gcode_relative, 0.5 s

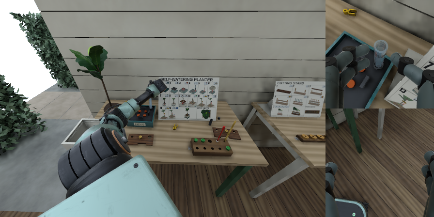R 306 -245 844, 78 7 -63, 17 -98 10, 126, tips 0 -75 146, 12 74 147, -12 74 147. L 486 747 1002, 13 71 -69, 98 -18 0, 31, tips 0 25 145, 12 -24 147, -12 -23 146. Base. Head 53 39. Camera 102 70 1498, 46 63 -63, 80 -59 0

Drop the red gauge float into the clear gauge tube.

T2 G91 G1 X6.9 Y-66.3 Z18.1 A3.2 B1.4 C-14.9 S33.4
